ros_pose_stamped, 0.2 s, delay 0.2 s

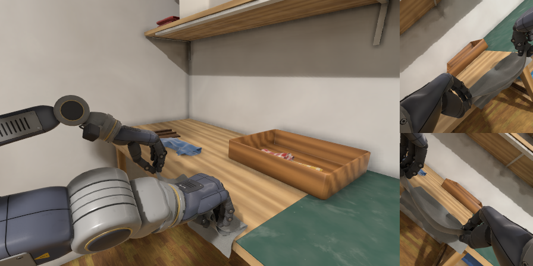R 422 -113 804, 47 11 -88, 86 18 48, 0, tips 15 35 126, 22 49 125, 4 51 126, -13 47 122, -28 49 109. L 407 100 828, 30 -7 -95, -93 20 -31, 0, tips 16 -41 122, 21 -54 124, 4 -54 124, -13 -51 122, -27 -53 109. Base. Camera 198 -392 1070, 56 78 -27, 81 -58 1
right_pose: {position: {x: 0.4217, y: -0.1133, z: 0.8041}, orientation: {x: 0.609, y: 0.754, z: 0.196, w: 0.152}}
right_gripper: {position: 0.0000}
right_thumb: {thumb_x: 0.0153, thumb_y: 0.0350, thumb_z: 0.1260}
right_index: {index_x: 0.0222, index_y: 0.0489, index_z: 0.1251}
right_middle: {middle_x: 0.0044, middle_y: 0.0509, middle_z: 0.1259}
right_ring: {ring_x: -0.0127, ring_y: 0.0469, ring_z: 0.1217}
right_little: {little_x: -0.0278, little_y: 0.0489, little_z: 0.1087}
left_pose: {position: {x: 0.4074, y: 0.1001, z: 0.8278}, orientation: {x: -0.621, y: 0.768, z: -0.121, w: 0.097}}
left_gripper: {position: 0.0000}
left_thumb: {thumb_x: 0.0158, thumb_y: -0.0409, thumb_z: 0.1222}
left_index: {index_x: 0.0214, index_y: -0.0544, index_z: 0.1244}
left_middle: {middle_x: 0.0043, middle_y: -0.0540, middle_z: 0.1238}
left_ring: {ring_x: -0.0127, ring_y: -0.0513, ring_z: 0.1216}
left_little: {little_x: -0.0274, little_y: -0.0531, little_z: 0.1091}
base: {forward: 0.0000, left: 0.0000, turn_left: 0.000}

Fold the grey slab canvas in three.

right_pose: {position: {x: 0.4090, y: -0.1111, z: 0.8328}, orientation: {x: 0.615, y: 0.763, z: 0.157, w: 0.123}}
right_thumb: {thumb_x: 0.0159, thumb_y: 0.0561, thumb_z: 0.1193}
right_index: {index_x: 0.0206, index_y: 0.0408, index_z: 0.1215}
right_middle: {middle_x: 0.0047, middle_y: 0.0452, middle_z: 0.1231}
right_ring: {ring_x: -0.0126, ring_y: 0.0474, ring_z: 0.1218}
right_little: {little_x: -0.0279, little_y: 0.0494, little_z: 0.1092}
left_pose: {position: {x: 0.4051, y: 0.0988, z: 0.8693}, orientation: {x: -0.623, y: 0.769, z: -0.113, w: 0.090}}
left_thumb: {thumb_x: 0.0167, thumb_y: -0.0463, thumb_z: 0.1202}
left_index: {index_x: 0.0209, index_y: -0.0494, index_z: 0.1225}
left_middle: {middle_x: 0.0043, middle_y: -0.0534, middle_z: 0.1235}
left_ring: {ring_x: -0.0127, ring_y: -0.0517, ring_z: 0.1216}
left_little: {little_x: -0.0273, little_y: -0.0534, little_z: 0.1095}
